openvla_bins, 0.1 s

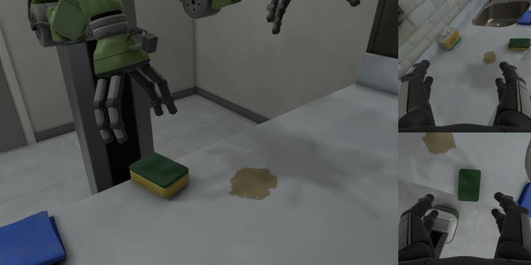R -104 -22 563, 26 92 28, -56 38 -73, 115, tips 18 -66 147, 18 65 148, -18 65 148, -18 -65 148. L 215 -239 601, 0 89 -46, -88 22 42, 126, tips 18 74 147, 18 -74 147, -18 -74 147, -18 74 147. Camera 360, -2 -87 -49

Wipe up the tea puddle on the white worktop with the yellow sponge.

133 134 125 129 134 129 241 128 128 128 128 128 128 128 128 128 128 128 128 128 128 128 128 128 128 255 128 128 128 128 128 128 128 128 128 128 128 128
